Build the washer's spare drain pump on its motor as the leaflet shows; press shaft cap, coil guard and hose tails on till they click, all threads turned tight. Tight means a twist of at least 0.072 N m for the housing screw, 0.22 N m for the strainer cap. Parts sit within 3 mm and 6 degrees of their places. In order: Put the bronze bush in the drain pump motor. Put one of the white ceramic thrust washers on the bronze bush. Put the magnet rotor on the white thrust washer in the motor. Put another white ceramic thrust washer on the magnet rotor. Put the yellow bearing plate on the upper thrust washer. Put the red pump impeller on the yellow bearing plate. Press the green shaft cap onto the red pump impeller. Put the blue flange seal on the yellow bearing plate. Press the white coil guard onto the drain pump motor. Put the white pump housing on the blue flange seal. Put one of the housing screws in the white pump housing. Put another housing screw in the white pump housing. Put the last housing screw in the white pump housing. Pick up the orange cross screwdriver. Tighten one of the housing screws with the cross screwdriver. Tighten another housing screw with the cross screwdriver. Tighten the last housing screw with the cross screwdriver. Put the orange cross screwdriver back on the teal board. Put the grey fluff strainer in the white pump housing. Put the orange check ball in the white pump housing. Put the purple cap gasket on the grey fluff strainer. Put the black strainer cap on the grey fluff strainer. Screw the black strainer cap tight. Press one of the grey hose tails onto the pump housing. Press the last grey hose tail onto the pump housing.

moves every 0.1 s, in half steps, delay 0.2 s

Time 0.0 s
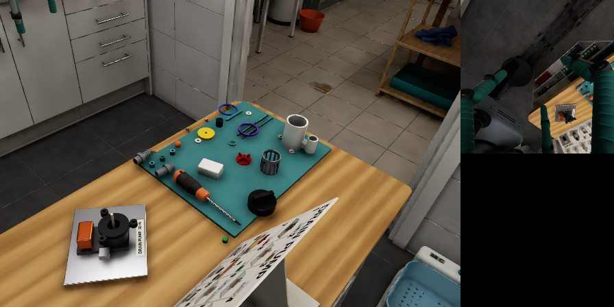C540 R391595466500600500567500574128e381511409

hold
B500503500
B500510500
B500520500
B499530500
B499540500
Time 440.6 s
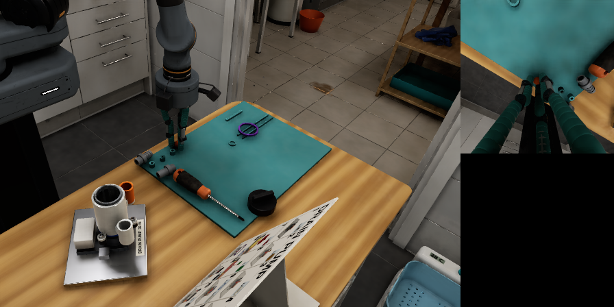C540 R481660443500600500562500421016e463531445

hold
R500482500
R500460496
R496446484
R490440468500504500500
R482436442500506500500
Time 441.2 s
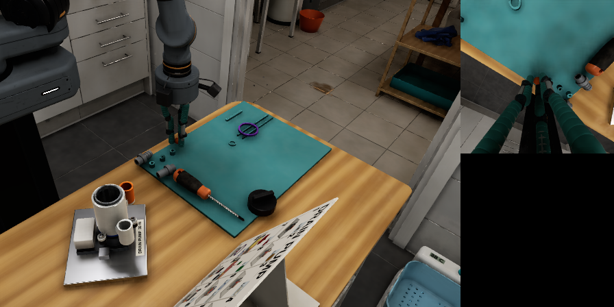C540 R481656443500600500562500421016e460527445

R476434416500508502500
R473436400500508502500
R471442396500508502500
R469446394500508502500
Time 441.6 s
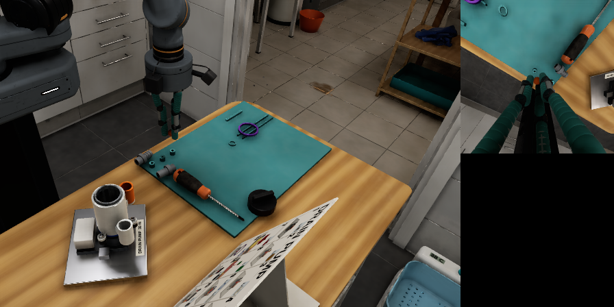C540 R477642431501600500559499419016e448517437

R469448394500508502500
R469450392498508502500e464486464
R469454392498508502500e472492466
R471462400498508502500
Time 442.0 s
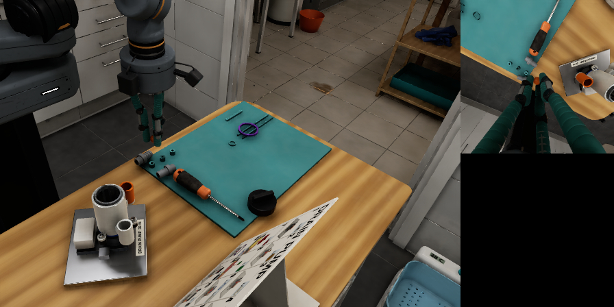C540 R470629408501600501554500416016e437510425

R475474408498506502500
R480492428500504502500
R486510450500504502500
R494532474
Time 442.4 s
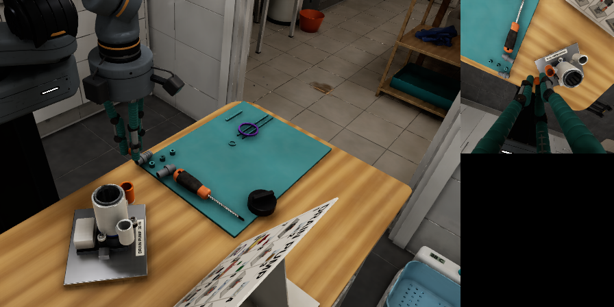C540 R464621386501600500549500413016e432508417

R498546492
R498544498
R500532500
R500516500
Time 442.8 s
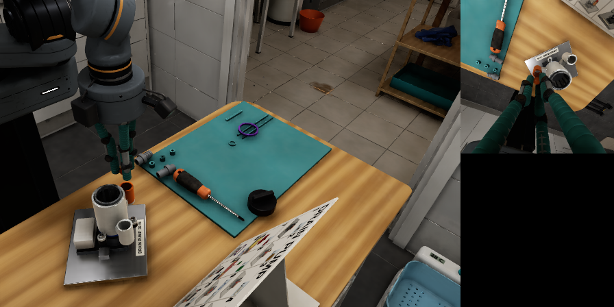C540 R462627380499600501548501412016e436510410

R500506500
hold
hold
hold
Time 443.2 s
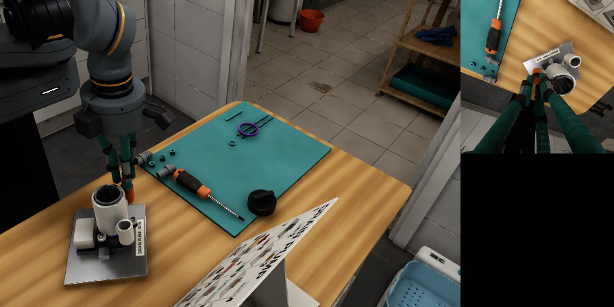C540 R462632379500600500548500412016e438512407

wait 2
R500502500
R500508500
R500510500
R500510500
R500508500
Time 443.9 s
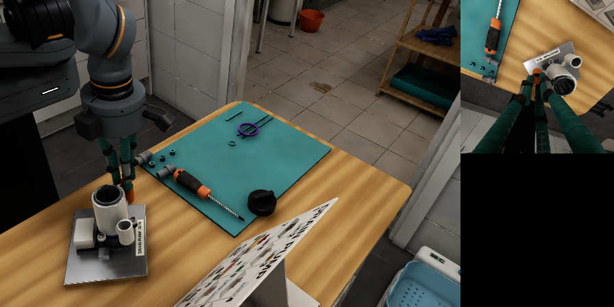C540 R462633379500600500548500412016e438512407

R500506500
hold
hold
hold
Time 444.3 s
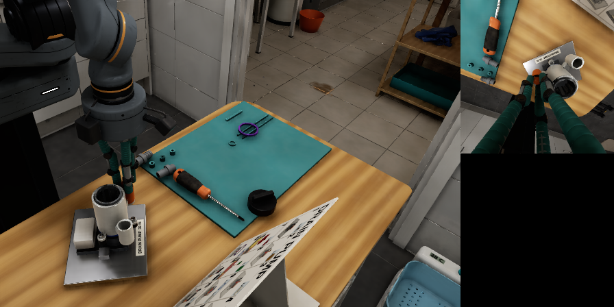C540 R462634379500600500548500412016e439513406

R500500500500500500510
R500500500500500500509
hold
hold
hold
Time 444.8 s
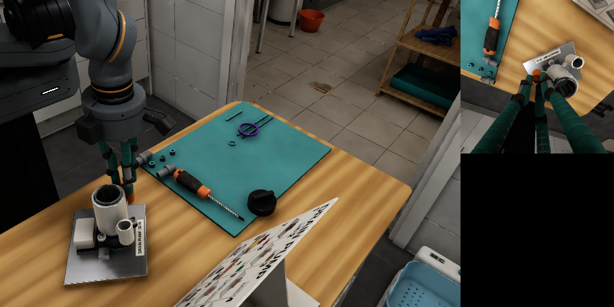C540 R462634379500600500548500412024e439513406

hold
R500480500
R500458500500500500540
R502444502500500500540
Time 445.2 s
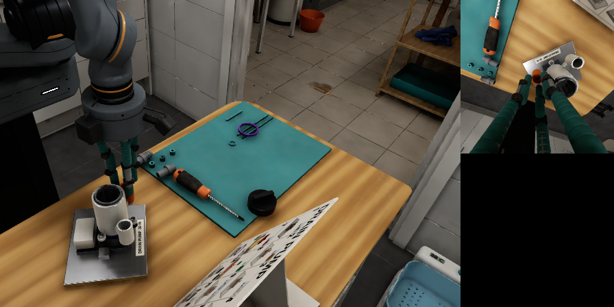C540 R462634379500600500548500412026e439513406

R504442506500500500540
R516456518500498500540
R530476536500496500534
R550496562500492500500
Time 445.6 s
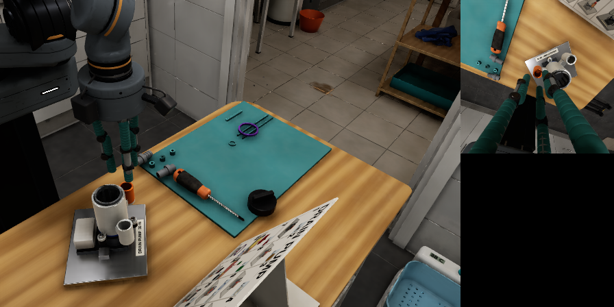C540 R462623380500600500548500412036e434509412

R566510582502490500500
R571520592502490500500
R575528596500490500500
R575532598500488498500
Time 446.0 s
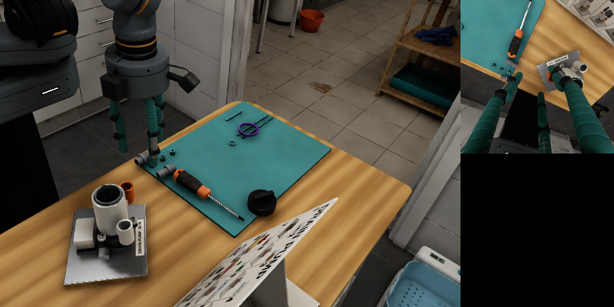C540 R473621392500600500552500415070e436509419

R575532600500488498500
R575532598502490498500
R575534596502490498500
R575536596502488498500
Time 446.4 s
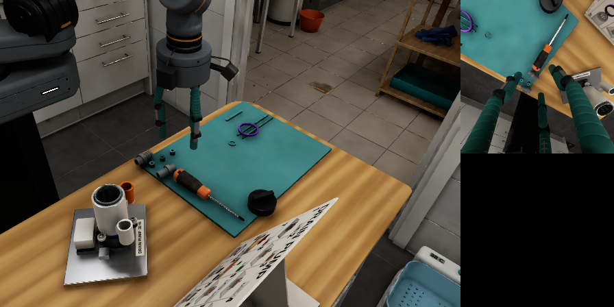C540 R489628414499600499559500419070e448514428

R577538598502488496500
R577540596502490496500
R575542596500490498500
R573544592500488498500
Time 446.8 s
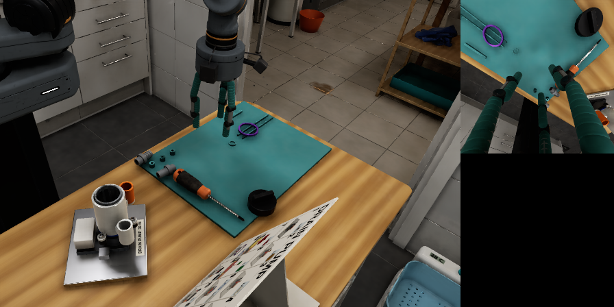C540 R506635435499600500566500425070e461524438

R569548588502488496500
R560550574502490496500
R548548556502492496500
R530542532
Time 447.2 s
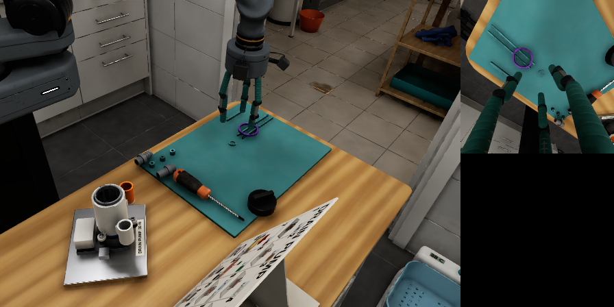C540 R521645455498600499572500430070e474539450

R514532510502498496500
R506518500
hold
R502502500
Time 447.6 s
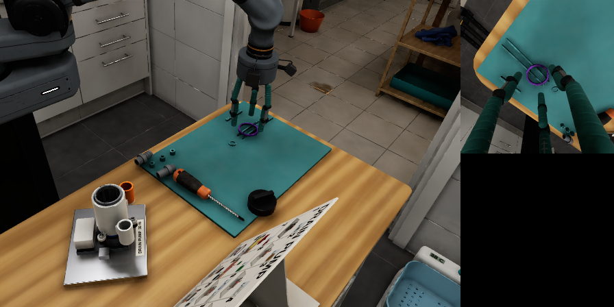C540 R528654464499600499574500433070e479550454

hold
hold
hold
hold
R500510498
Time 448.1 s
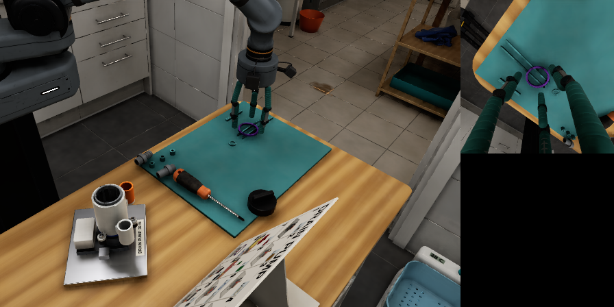C540 R528655464500600500574500433070e479550454

R498522498
R500520498
R500512500
R500506500
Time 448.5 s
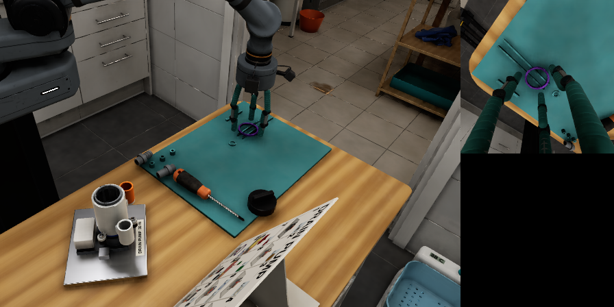C540 R528658463500600500574500433070e480551454

hold
hold
R500498500502500500482
hold
R500500498500500500500
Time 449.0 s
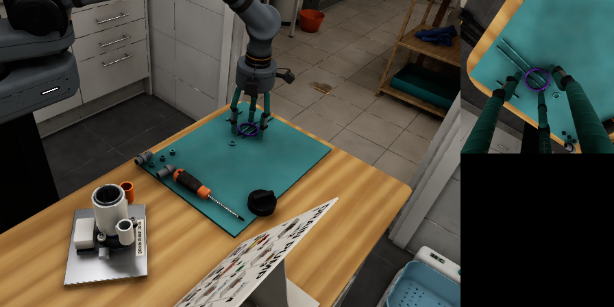C540 R528659463500600500574500433070e480553454

hold
hold
hold
hold
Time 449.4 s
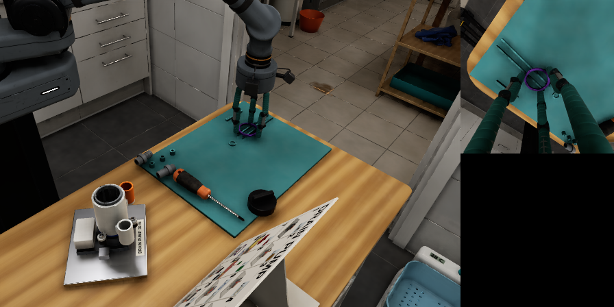C540 R528659463500600500574500433057e480552454

R500500500500500500495
hold
hold
hold
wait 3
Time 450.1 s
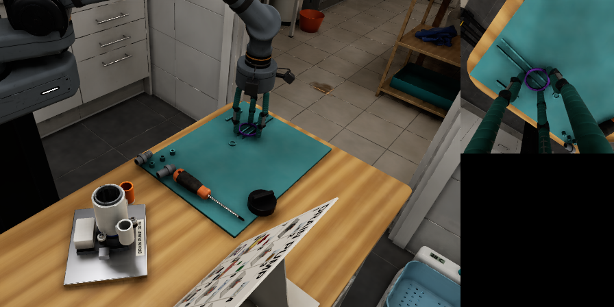C540 R528659463500600500575500433056e480552454

hold
R500482500
R500464498
R492454490500506502500
R482452476500514502500
R464454450500522500500
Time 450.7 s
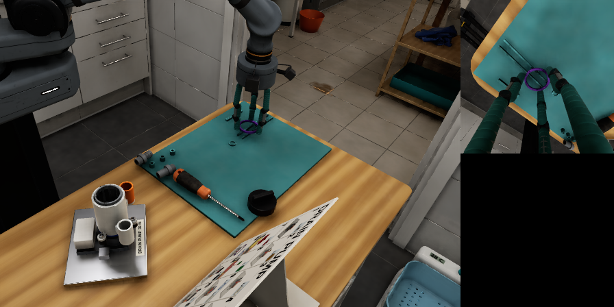C540 R528655463501600500574500433056e479550454

R448454430500526500500
R438456418500530502500e454440462
R435460410498532504500
R435464410498532504500
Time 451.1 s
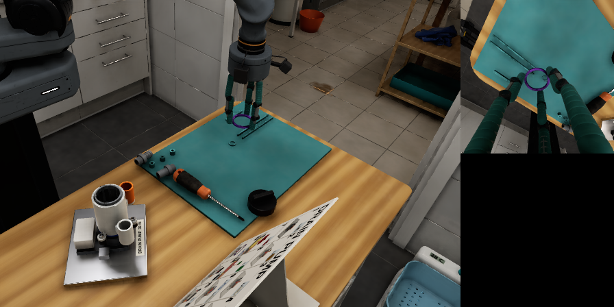C540 R521645453502600501564500423056e472537448

R435466408498532504500
R433466406498532504500
R433468408498532502500
R435470408500532502500
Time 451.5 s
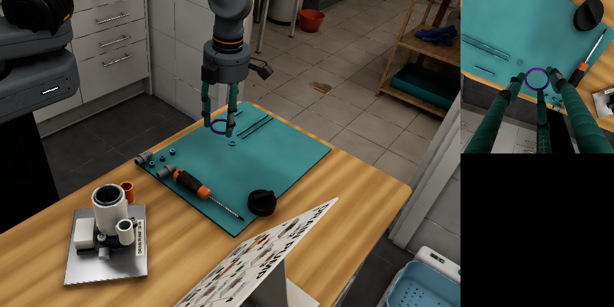C540 R506637433501600501543500410056e461525438

R435470406500532504500
R435470406500532504500
R433472406498532502500
R433472406498532502500
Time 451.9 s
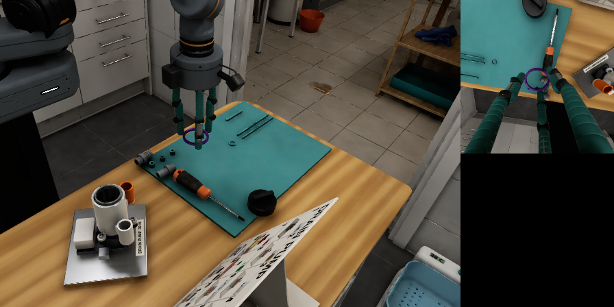C540 R492630413501600501519500402056e450516428

R433474404500532502500
R433476404500532504500
R435478404500532502500
R437482410500530502500
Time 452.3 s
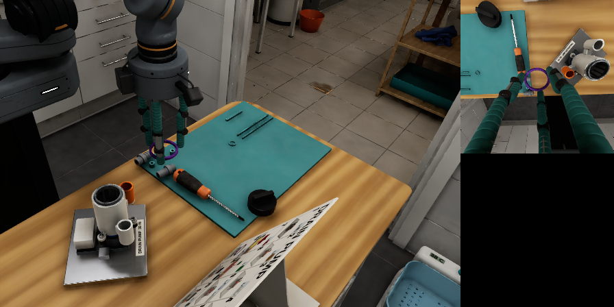C540 R477623393501600500495500400056e439511419

R440490416500528502500
R452502432498522502500
R466512452498516502500
R482518474498510502500
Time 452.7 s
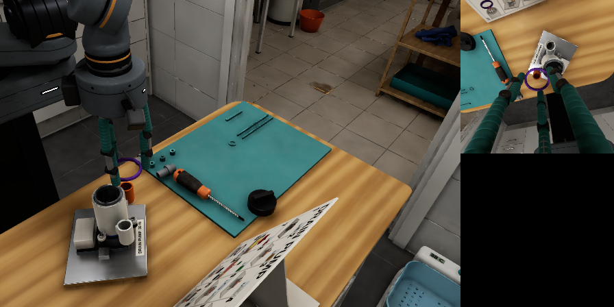C540 R462619373501600501472501404056e434510410

R494520490498506500500
R498514496
hold
R500500500
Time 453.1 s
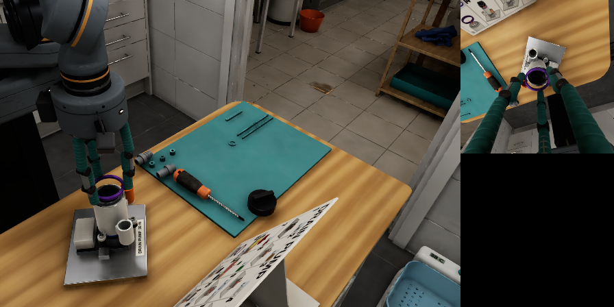C540 R458623366500600500463500407056e434511404

hold
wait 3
R500502500
R500506502
R500510502
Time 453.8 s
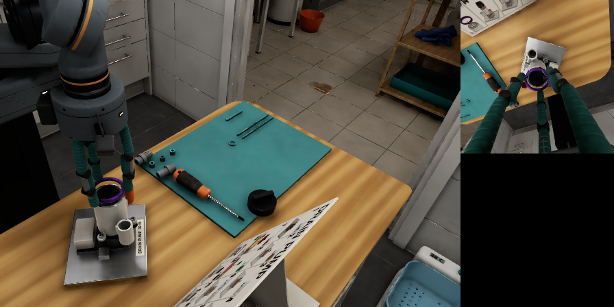C540 R457624366500600500463500407056e434511404

R498510502
R498508502
R500508502
R500508500
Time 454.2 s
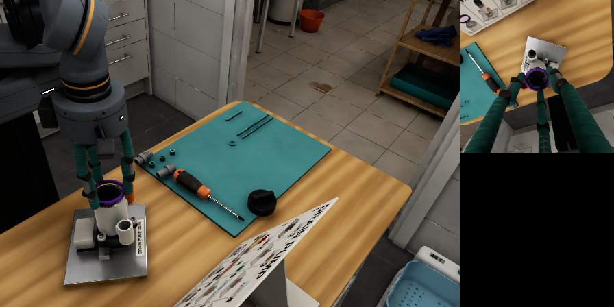C540 R457626367500600500463500407056e434512404

R500508500
hold
hold
hold
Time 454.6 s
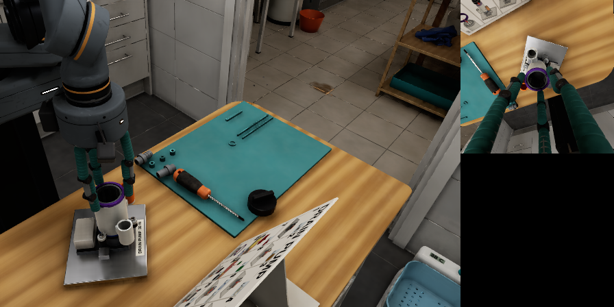C540 R457627367500600500463500407056e435512403

R500500498500500500512
hold
hold
hold
hold
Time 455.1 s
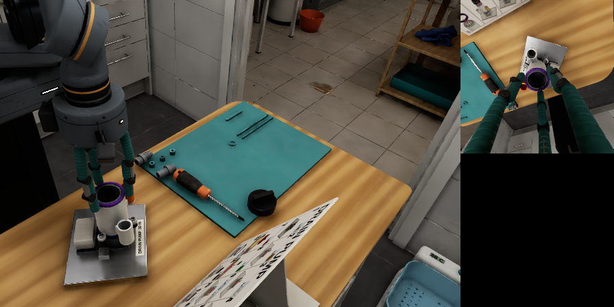C540 R457627367500600500463500407061e435512403

hold
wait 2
R500482500
R502464502500498500510
R508460504500486500500
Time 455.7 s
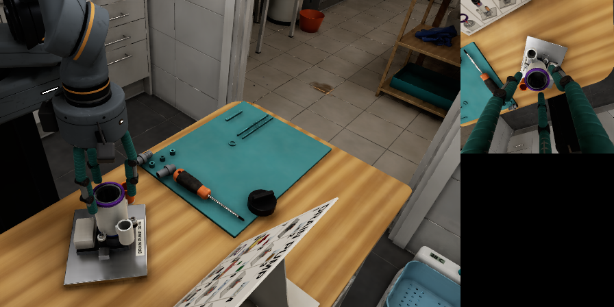C540 R457627367500600500463500407068e435512403

R518466508500472500500
R542482514500454500500
R564498524500436502500
R582512530500422502500
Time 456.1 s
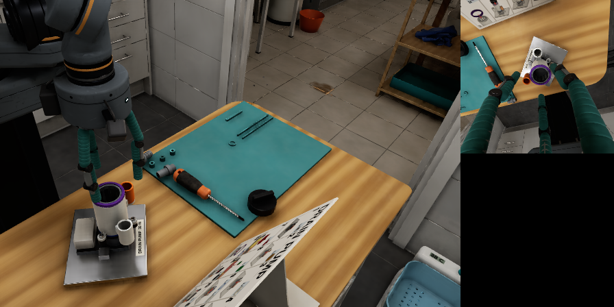C540 R460619368501600499478499403078e433510407

R592520535502414500500
R592526537502412498500
R592528537500410498500
R594530537500410498500
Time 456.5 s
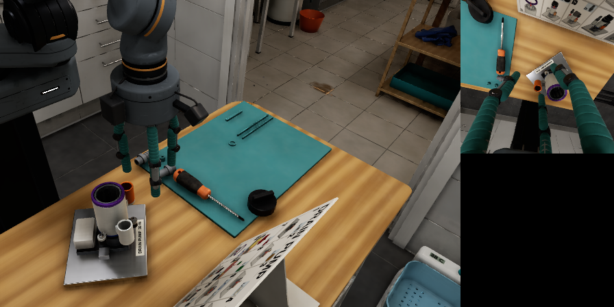C540 R478622374499600500538500407078e442513407

R594532537502410498500e562538502
R592534535502410496500
R592536535502410496500
R590536533500410496500
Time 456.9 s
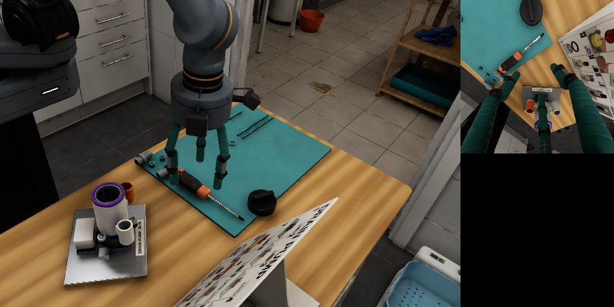C540 R499628382498600500588501453078e456520406

R590540533500410496500
R588542533502410496500
R584544530502412498500
R570544524500424496500
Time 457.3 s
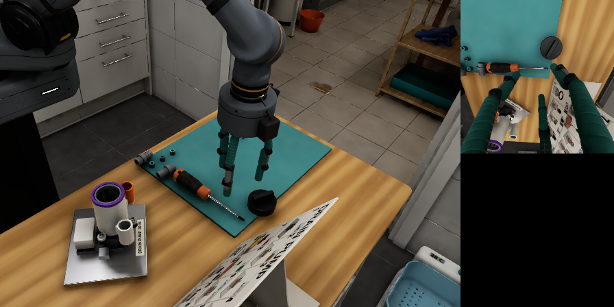C540 R519637390499600500598501521078e470530407

R554544518500438496500
R532536510502458496500
R514526502502474496500
R506514498500486498500
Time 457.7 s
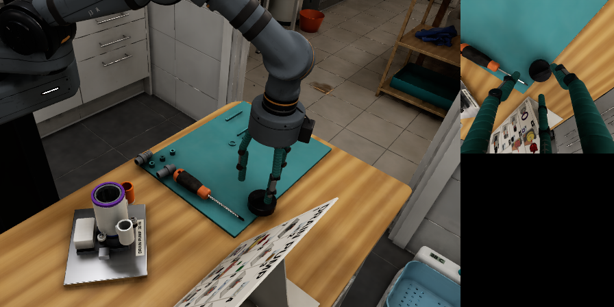C540 R532646395498600500573501568078e482544407

R502504498500496498500
hold
R500500498
R500500498500500500500
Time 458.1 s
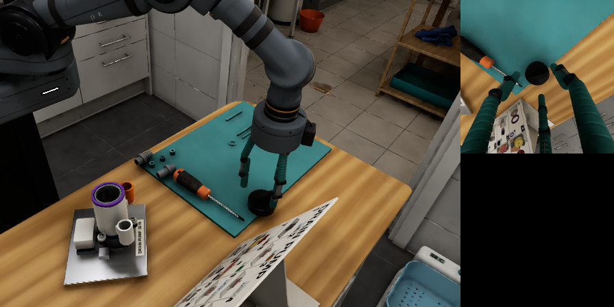C540 R533649395500600500567500575078e483547407

hold
hold
R500512500
R498526500
R500532500
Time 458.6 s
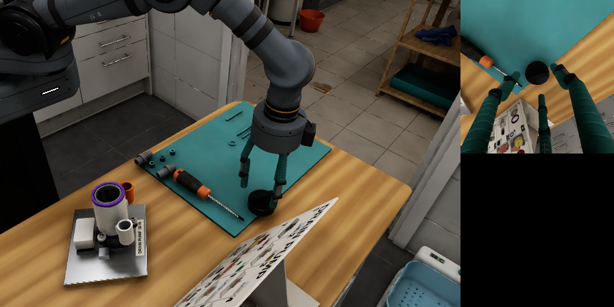C540 R533649395500600500567500575078e483547407

R500532500
R500532500
R500530500
R500522500
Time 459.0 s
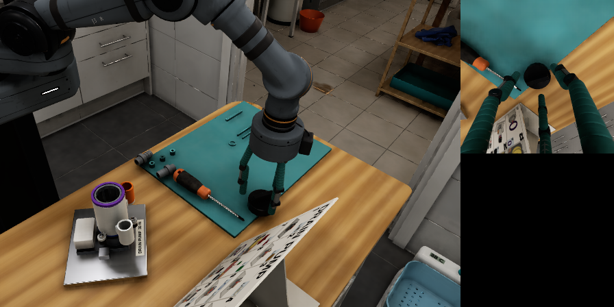C540 R533655395500600500567500575078e485550406

R500512500
R500504500
hold
R500500500500500500479
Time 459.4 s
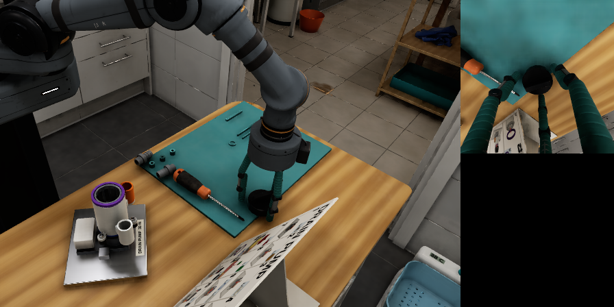C540 R533660395500600500567500575078e486553406

hold
hold
hold
hold
